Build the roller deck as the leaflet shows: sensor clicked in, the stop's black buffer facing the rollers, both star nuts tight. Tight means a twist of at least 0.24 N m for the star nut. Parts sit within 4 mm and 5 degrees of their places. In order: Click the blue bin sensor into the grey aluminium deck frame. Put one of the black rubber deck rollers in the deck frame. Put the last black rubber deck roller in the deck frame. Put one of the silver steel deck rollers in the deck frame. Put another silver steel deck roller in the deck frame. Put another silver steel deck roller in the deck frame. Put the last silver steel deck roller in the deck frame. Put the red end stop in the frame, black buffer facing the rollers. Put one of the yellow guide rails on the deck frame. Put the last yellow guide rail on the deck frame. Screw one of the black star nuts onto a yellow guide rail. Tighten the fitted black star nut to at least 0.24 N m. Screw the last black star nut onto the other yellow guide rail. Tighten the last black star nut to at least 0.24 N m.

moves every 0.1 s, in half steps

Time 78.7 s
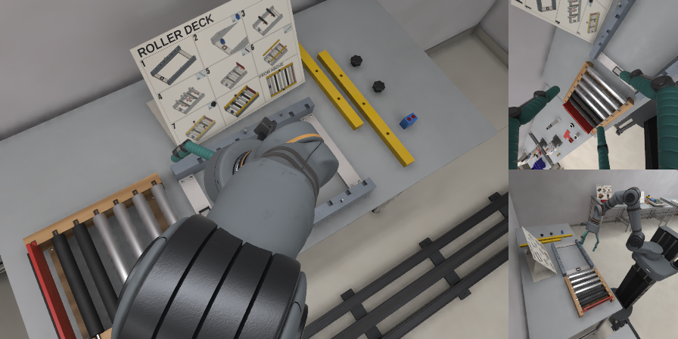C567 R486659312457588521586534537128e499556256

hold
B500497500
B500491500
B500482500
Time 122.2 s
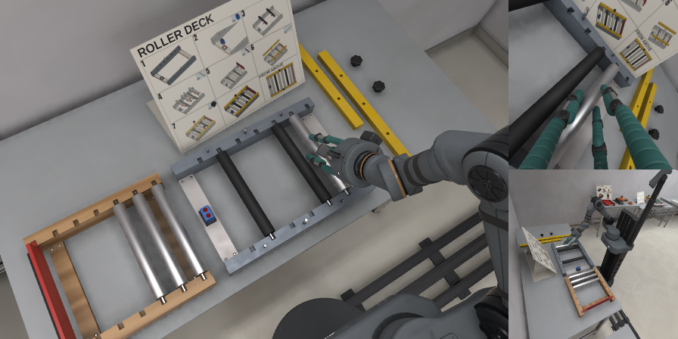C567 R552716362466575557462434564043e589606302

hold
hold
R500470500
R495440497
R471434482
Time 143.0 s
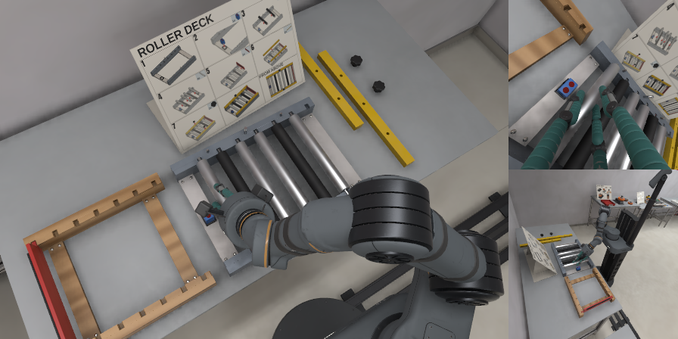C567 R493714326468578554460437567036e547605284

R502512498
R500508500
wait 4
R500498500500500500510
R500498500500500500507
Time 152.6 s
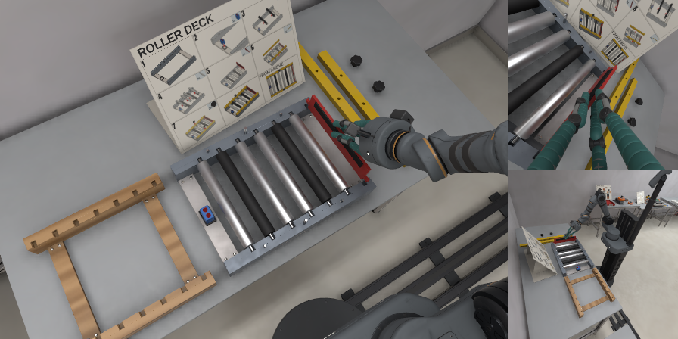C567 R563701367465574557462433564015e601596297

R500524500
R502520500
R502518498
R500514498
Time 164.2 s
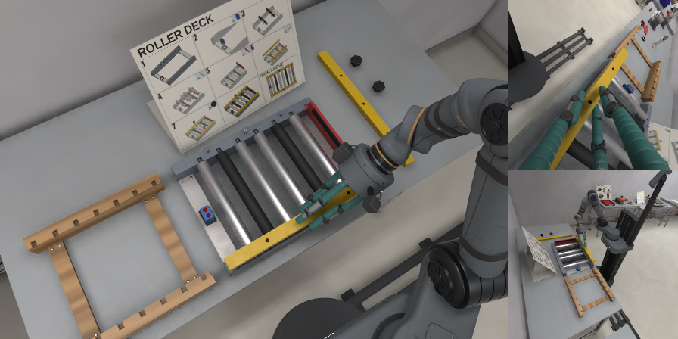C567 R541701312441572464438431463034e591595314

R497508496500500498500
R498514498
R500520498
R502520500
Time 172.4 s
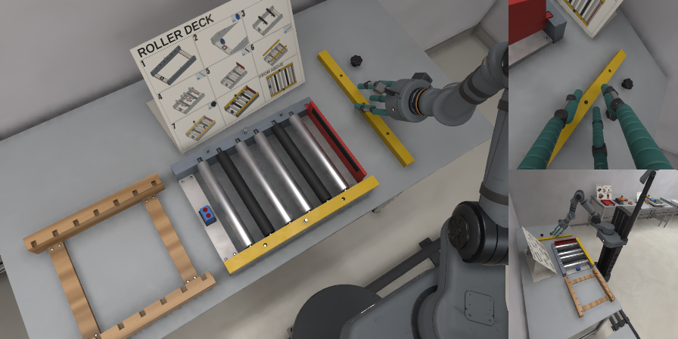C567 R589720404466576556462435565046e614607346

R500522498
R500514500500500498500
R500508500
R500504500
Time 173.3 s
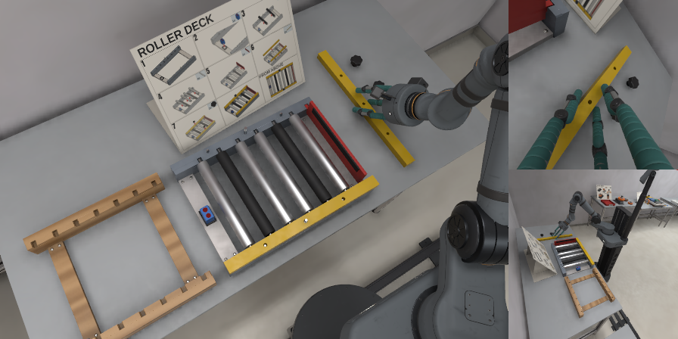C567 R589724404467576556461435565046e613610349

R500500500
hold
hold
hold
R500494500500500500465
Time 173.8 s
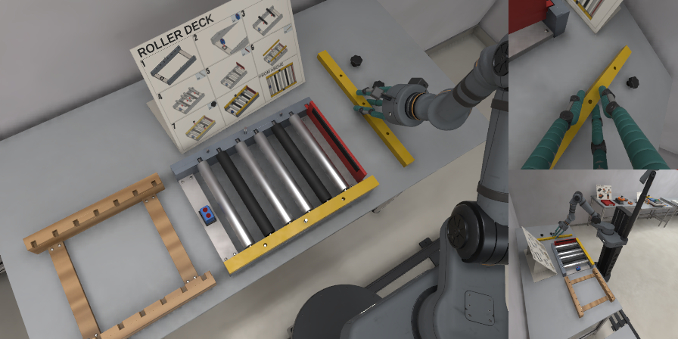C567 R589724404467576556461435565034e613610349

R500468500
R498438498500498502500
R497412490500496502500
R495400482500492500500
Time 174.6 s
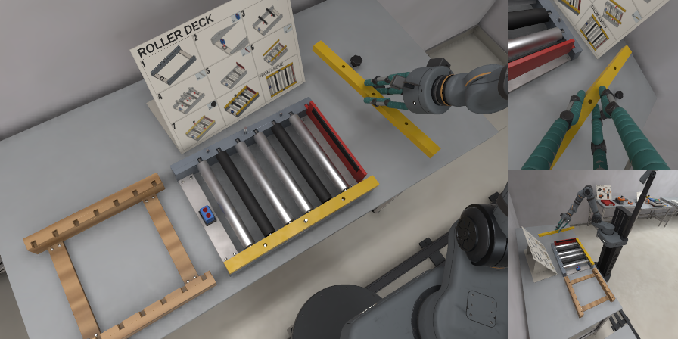C567 R586698393456576548449435556034e617593325

R456502446498460502500e514504496
R447502453500460502500e501504504
R438500461500460500500e490506512
R431500468498462500500
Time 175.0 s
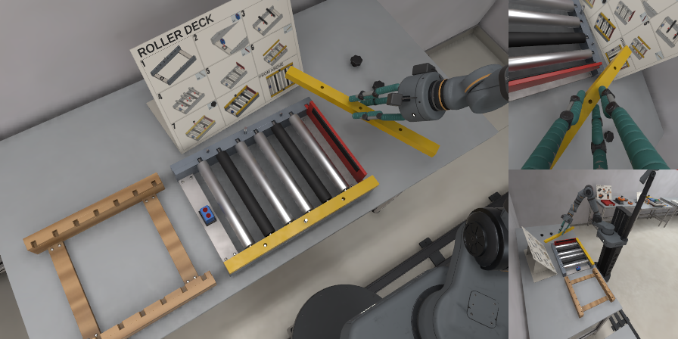C567 R574698383444576533434435538034e618593325

R427500472498462500500
R422500475500462500500
R420500481500462502500
R417498484500462502500
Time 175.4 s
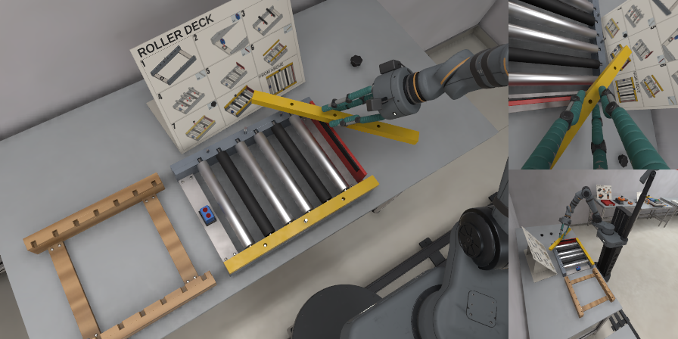C567 R557698377437576514426435518034e610596331

R413498486500462502500
R411498487500464502500
R409498489502464500500
R408498491502464500500
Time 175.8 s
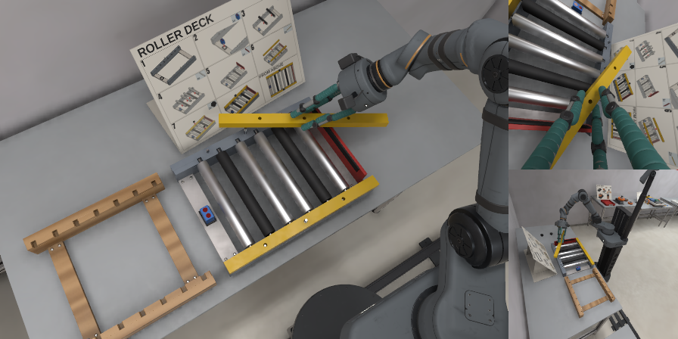C567 R538698374435576495424435495034e598601338

R408498493500464502500
R408498493500464502507
R410500495500464502500
R412500495502466502500
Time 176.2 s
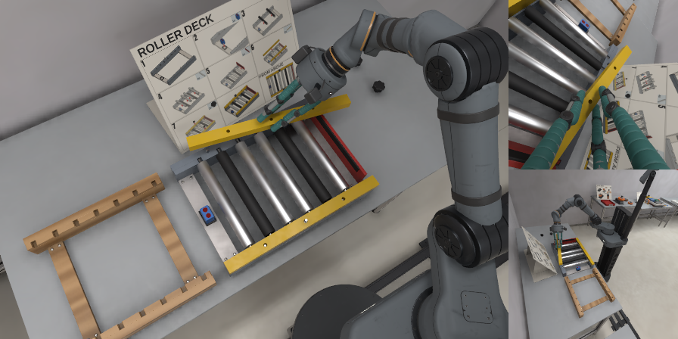C567 R517698372440576475429435474034e582610345

R429504498502474502500
R447506498502482502500
R470508500501490504500
R484508500500494502500
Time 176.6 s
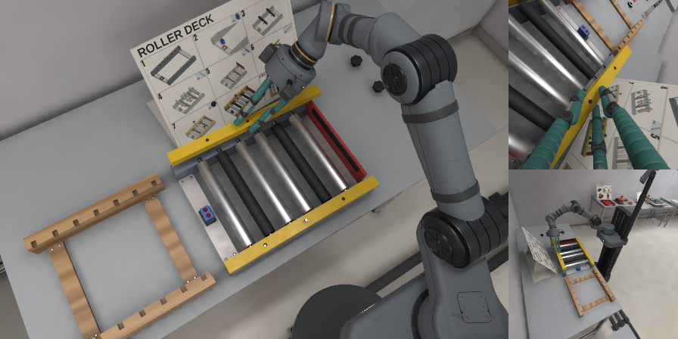C567 R505700371444576467434435462034e572619349

R494506501
hold
R500500500
hold
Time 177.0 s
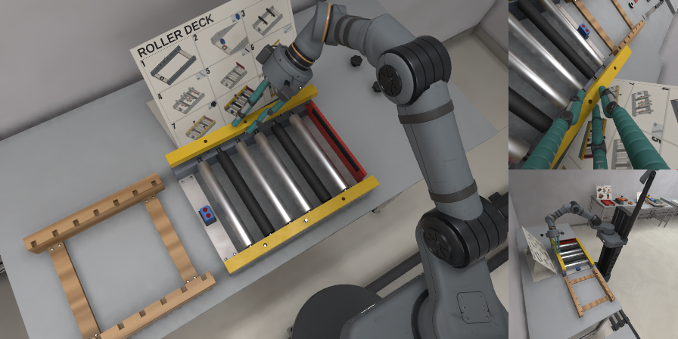C567 R504701371444576466435435462034e571620350

hold
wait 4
R502502500
R502506500502500500500
R502514500
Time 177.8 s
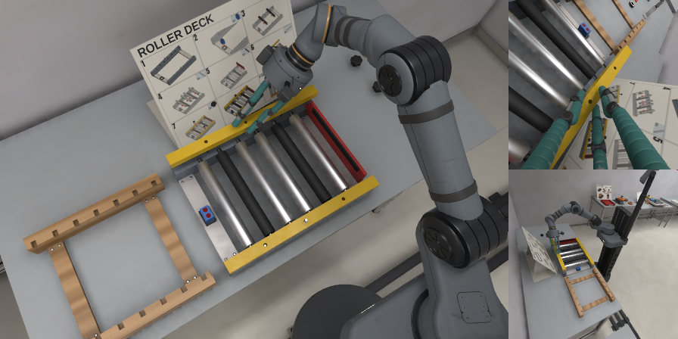C567 R504702371444576467435435461034e571620350

R502518500
R500518500
R500516500
R500510500
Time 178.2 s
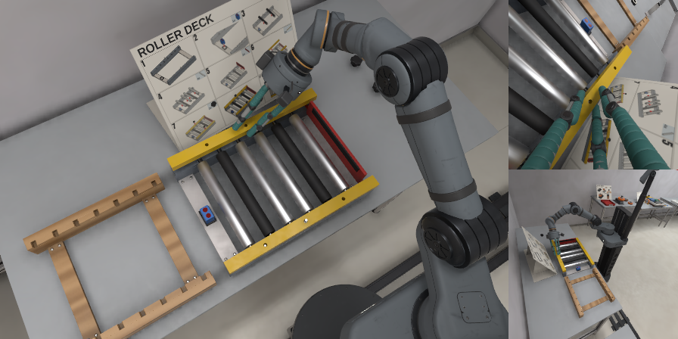C567 R504706371444576467435435461034e571622351

hold
hold
hold
R500508500
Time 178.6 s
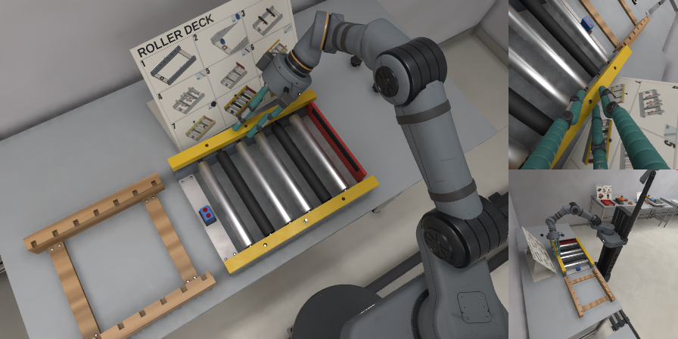C567 R504707371444576467434435461034e571622351

R502516500
R500518500
R500514500
R500506500
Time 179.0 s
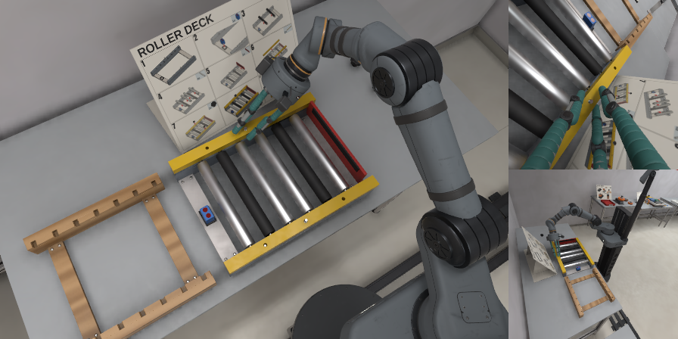C567 R504711371444576467434435461034e570624352

R502502500
hold
hold
R500498500500500500510
R500498500500500500506
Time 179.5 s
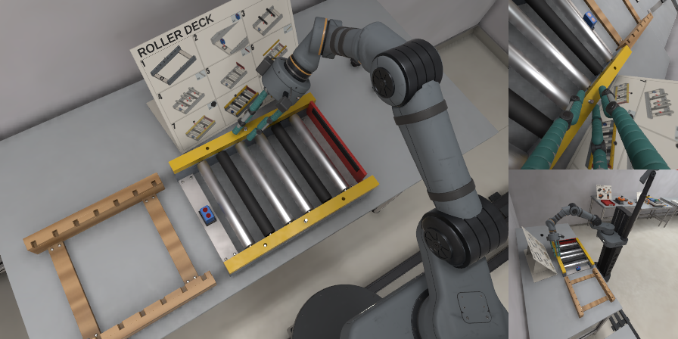C567 R505711371444576467434435461036e570624352

R500500500
hold
hold
hold
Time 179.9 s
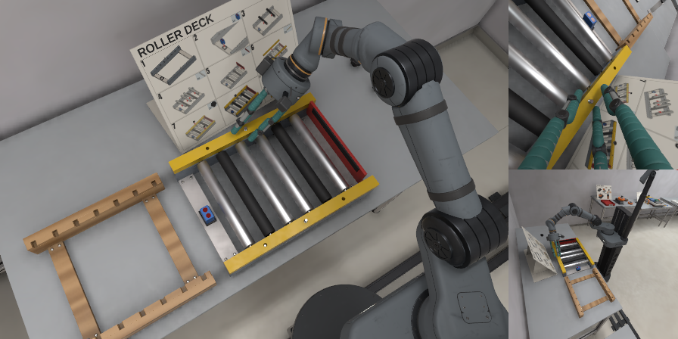C567 R505711371444576467434435461044e570624352

hold
hold
hold
R500470500
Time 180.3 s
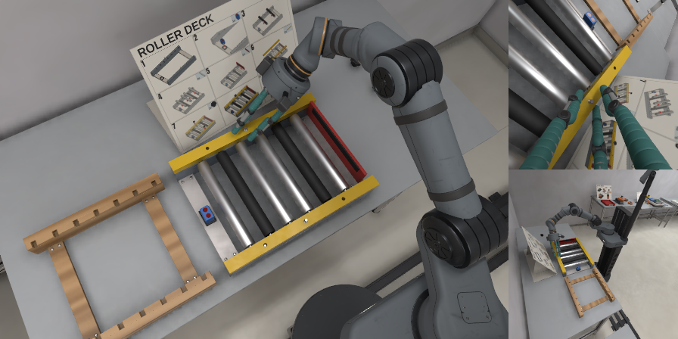C567 R505710371444576467434435461040e570624352

R506442501500498500500
R532438513506488497500
R559450528512478496510
R578474537515474494500
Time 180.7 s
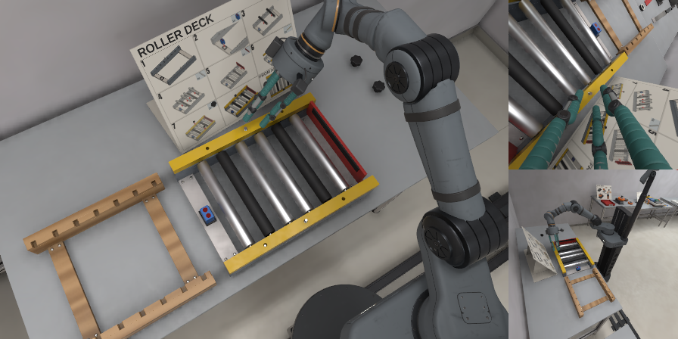C567 R513698375450579466438439450043e574619350

R589494542517470491500
R593504541517468491500
R595508543517468491500
R595510543519468491500
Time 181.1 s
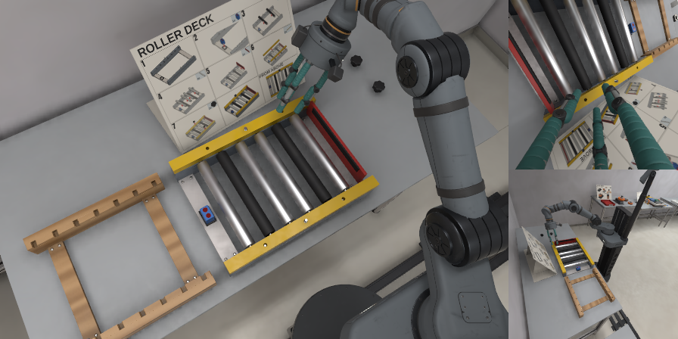C567 R533698385462587468449451429050e580622354

R593510543519468489500
R593508543517468489500
R593510545517466491500
R595510545519468491500
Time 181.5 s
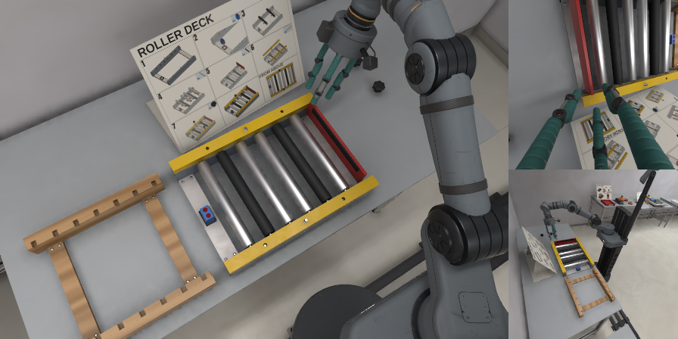C567 R554700394475593473466465412050e586625358

R593508543519468489500
R591506541519468489500
R589508544519468491500
R591508543519470491500
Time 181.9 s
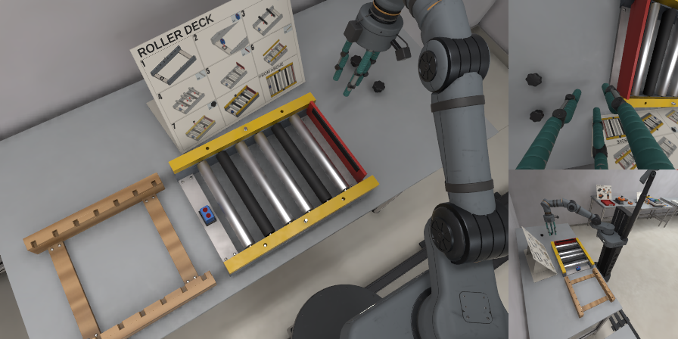C567 R574702404487598482487481403050e593626359

R593506543519470491500
R591508543517468491500
R589512544517468491500
R585524542519472491500
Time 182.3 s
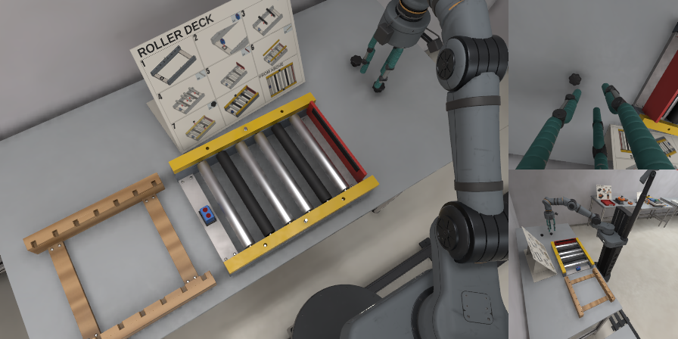C567 R594704414496600494510494401050e601627360

R574532538517476491500e540504498
R544540524509484495500
R516546510504494497500
R498538502
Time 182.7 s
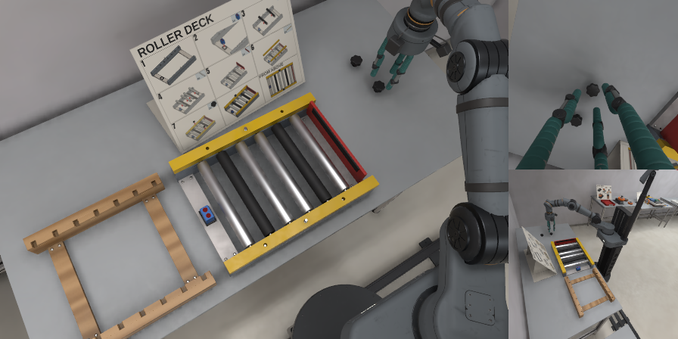C567 R602713418499600499520499402050e607630360

R498522500502500500500
R500510500
hold
hold
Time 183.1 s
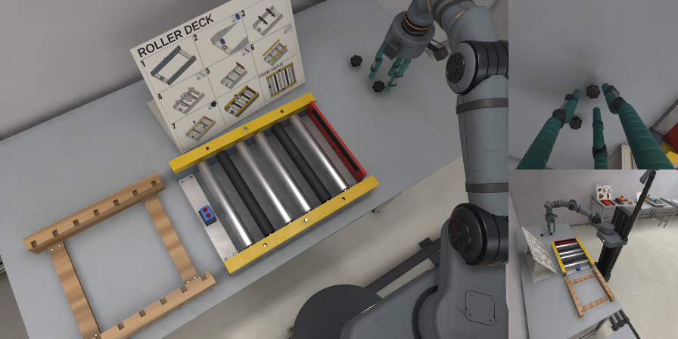C567 R602715418499600500520500402050e607630361

hold
hold
hold
R500520500
R498538500
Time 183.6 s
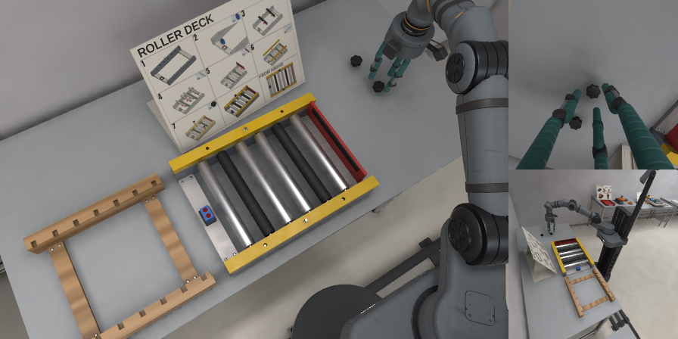C567 R602717418499600500520500402050e607631361

R498540500
R500532502
R502522500
R500514500
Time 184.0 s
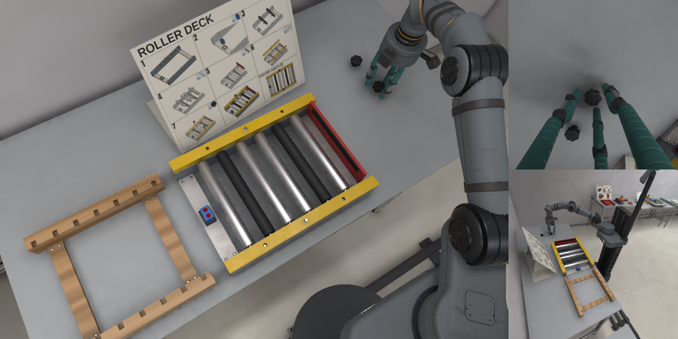C567 R602724418499600499520500402050e607634362

hold
R500502500
R500502500
hold
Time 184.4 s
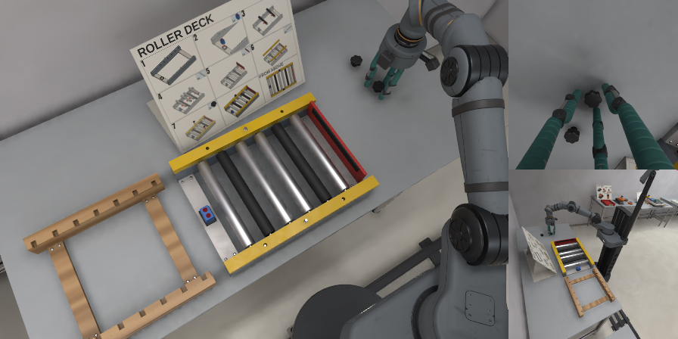C567 R602725418499600500520500402050e607635362

hold
hold
R500500500502500500482
hold
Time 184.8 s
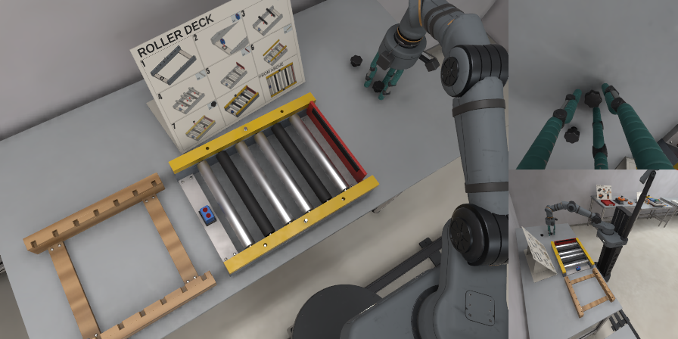C567 R602725418500600500520500402046e607634362

hold
hold
hold
hold
R500482500500500500490
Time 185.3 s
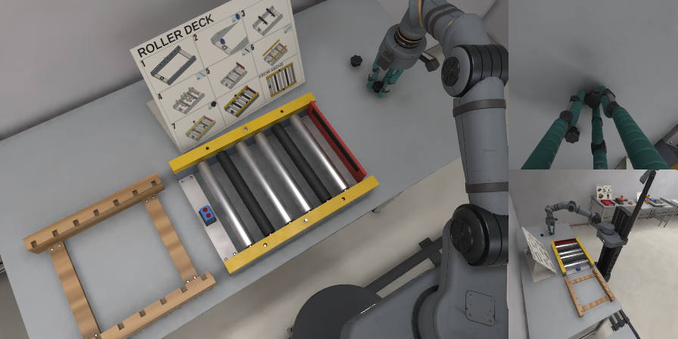C567 R602725418500600500520501402035e607634362

R498454500500500500490
R489428496500496500490
R476410487498490500500
R456414478498482500500
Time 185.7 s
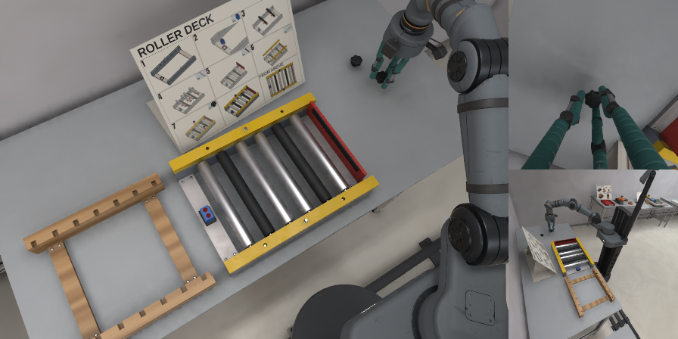C567 R599711417499600501523501403034e606626359

R435432469498472500500
R420454461498466498500
R413476458500464498500
R411492456500462500500
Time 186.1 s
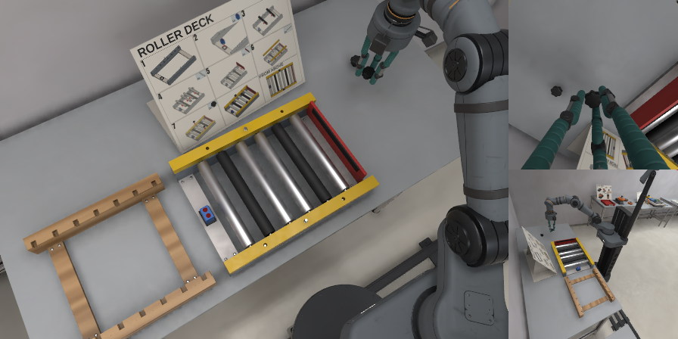C567 R583700409500600501546501411034e597616352

R413498458498462500500e460490478
R413500458498464500500
R413502458498464502500
R411500458500462502500
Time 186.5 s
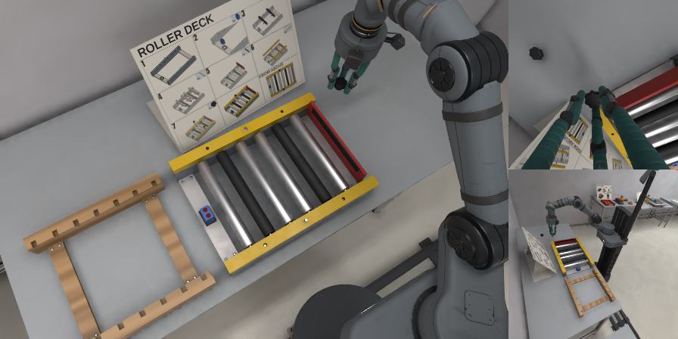C567 R563700399499600500569501428034e587614347

R411498460500464500500
R411500458498464500500
R413500458500464500500
R413500458500462500500
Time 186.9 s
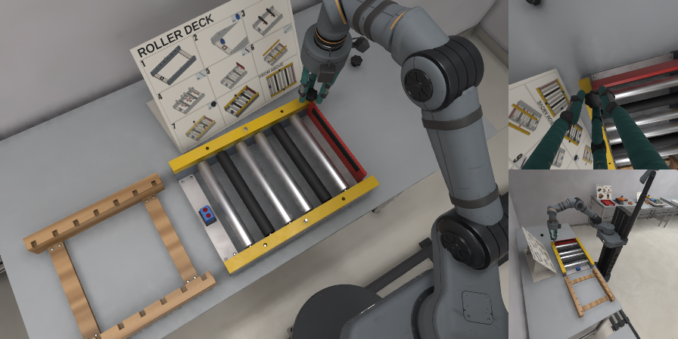C567 R544700390499600500587501450034e576613342

R413500458500462500500
R413500460500464502500
R411500458500464502500
R413502460500464500500
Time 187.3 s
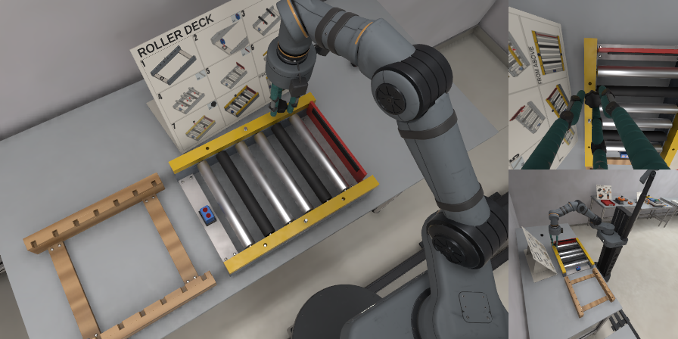C567 R525700381499600500597501477034e564614338

R416504462500464500500
R428506466500470500500
R446506474500478502500
R463506483500484502500
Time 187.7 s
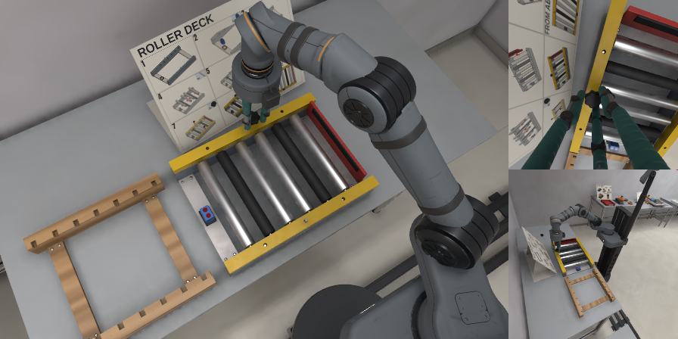C567 R509701373499600500600501500034e553617335

R478508491500490500500
R489508496500496500500
R496504499
hold
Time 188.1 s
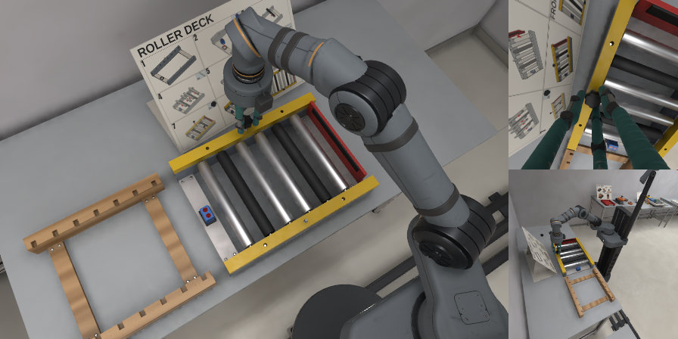C567 R506702372499600500600501505034e550618334

R500500500
hold
R500500500500498500500
R500500500
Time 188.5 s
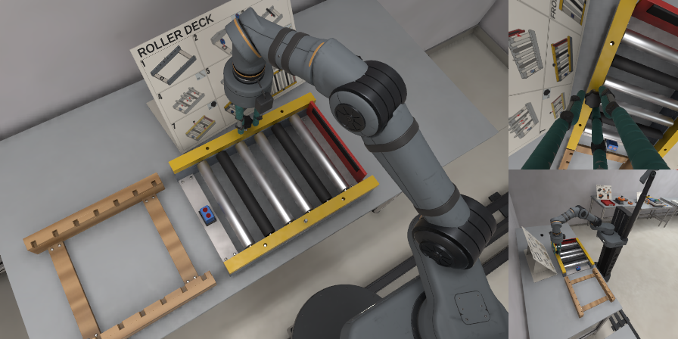C567 R506702372499600500600501506034e550618334

hold
R500506500
R500516502
R502520502
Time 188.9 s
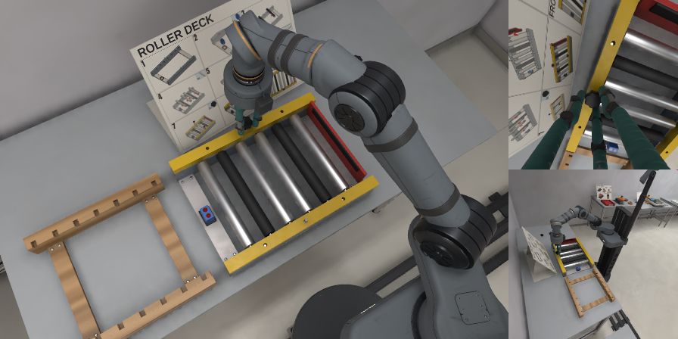C567 R506705372499600500600501506034e550619335

R502516500
R500508500
R500504500e501510504
hold
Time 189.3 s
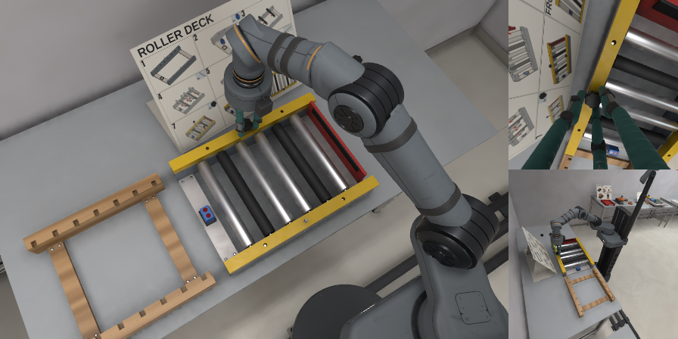C567 R506706372499600500600501506034e550620335

hold
hold
R500502500500546500500
R500502500500590500500
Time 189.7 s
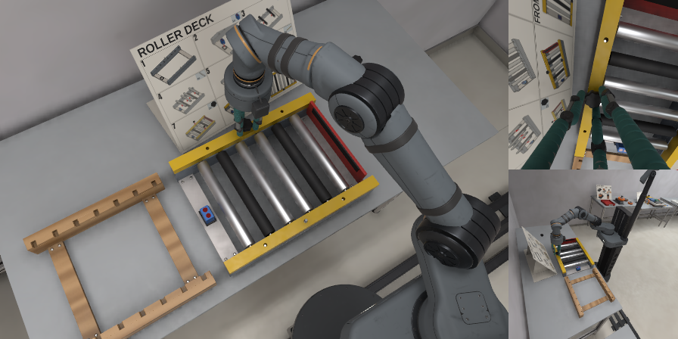C567 R506706372499600500598501482034e550620335

R500502500500604500500
R500502500500606500500
R500502500500606500500
R500502500500606500500
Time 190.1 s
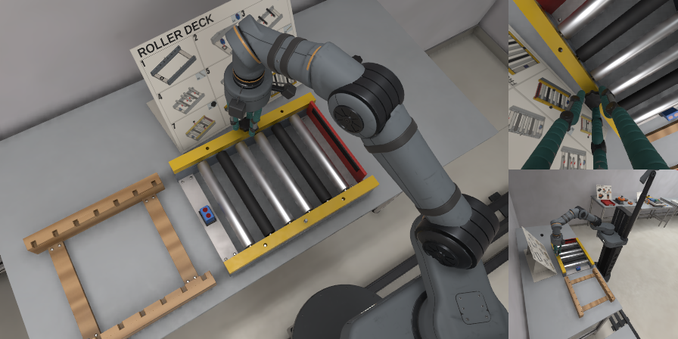C567 R506706372500600500555500416034e550620335

R500502500500606500500e500508502
R500502500500606500500
R500502500500606500500
R500502500500604500500
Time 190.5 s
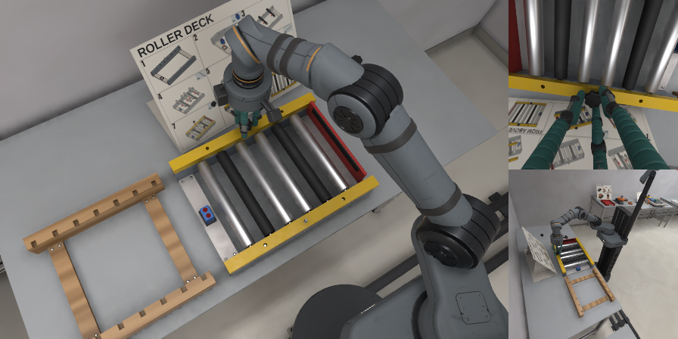C567 R506707372500600500477500403034e550621335

R500502500500604502500
R500502500500606502500
R500502500500606500500
R500502500500606502500e503508504
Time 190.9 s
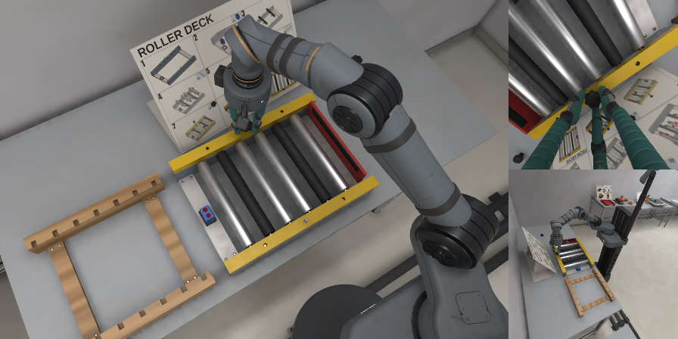C567 R506707372500600500414500449034e550620335

R500502500500606502500
R500502500500606502500
R500502500500606500500
R500502500500606500500
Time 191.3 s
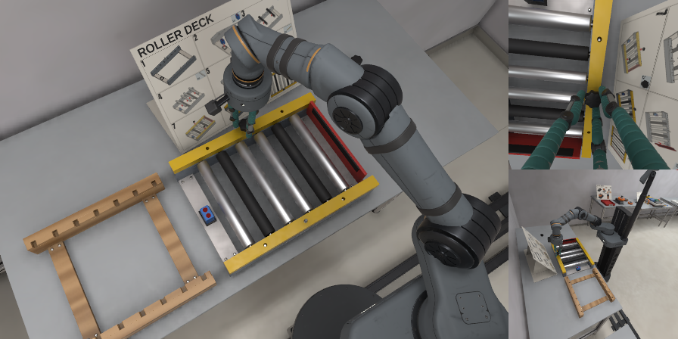C567 R506707372500600500404500529034e550621335

R500502500500604502500
R500502500500604502500
R500502500500606500500e502508502
R500502500500606500500
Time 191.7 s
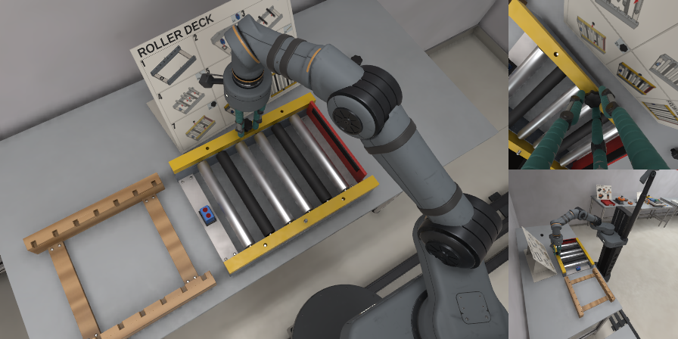C567 R506707372500600499454500589034e550622335

R500502500500604502500
R500502500500604500500
R500502500500606500500
R500502500500606500500
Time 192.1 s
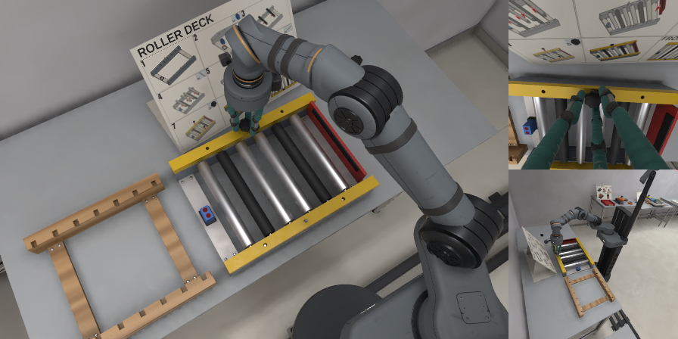C567 R506707372500600499532501595034e551622335

R500502500500606500500
R500502500500598500500e506508499
R500502500500560500500
hold
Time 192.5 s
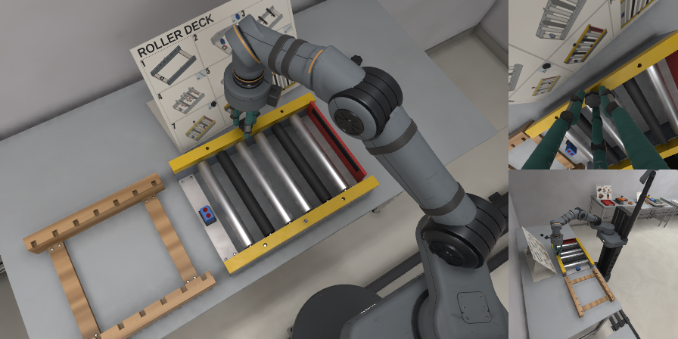C567 R506707372500600499579501562034e551623335

hold
R500502500500500500500
hold
R500502500500492500510
R500502500500454500509
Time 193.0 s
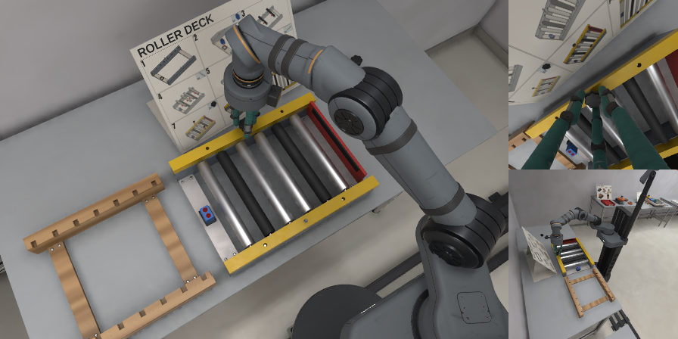C567 R506707372500600499578501563035e551623336

R500500500500412500500
R500498500500394500500
R500500500500392500500
R500500500500392500500
